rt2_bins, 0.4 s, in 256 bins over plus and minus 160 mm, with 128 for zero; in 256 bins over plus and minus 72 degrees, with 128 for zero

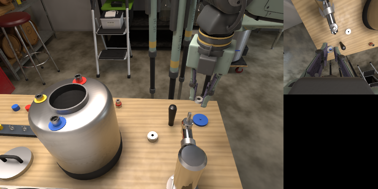R 512 -369 229, -1 0 -100, -79 -62 0, 19. Base. Camera 744 -640 553, -66 31 -69, 46 89 -4

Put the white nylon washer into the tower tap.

0 148 93 151 128 128 116 225 128 128 128
